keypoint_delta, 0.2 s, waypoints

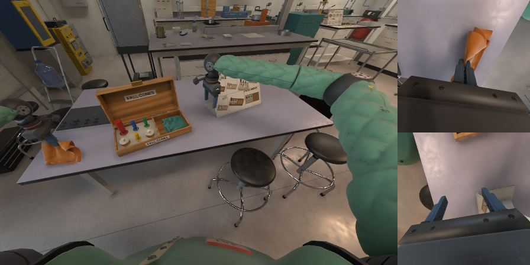R 69 431 660, 0 100 0, -45 0 89, 81. L -722 525 425, 1 100 -2, 25 -2 -97, 3. Base. Head 0 46. Camera 623, 0 72 69, 100 0 0

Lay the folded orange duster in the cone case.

R500500500 L511474498497501505499500497 B500500500
